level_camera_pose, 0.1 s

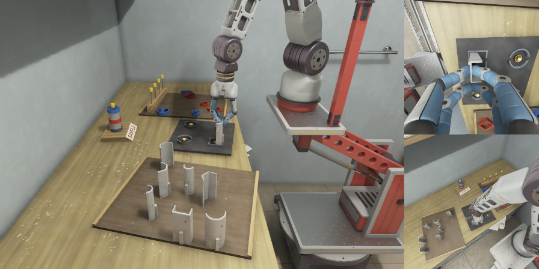R 78 423 898, -1 100 1, -99 -1 16, 0, tips 18 -7 146, 18 6 146, -18 5 146, -18 -5 145. Base. Camera 531, 0 48 88, 100 -1 0
R520606474499600501401499516000t500500500i500500500m500500500r500500500 B500500500

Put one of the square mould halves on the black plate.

R520607474t500515492i500478487m500478487r500522487
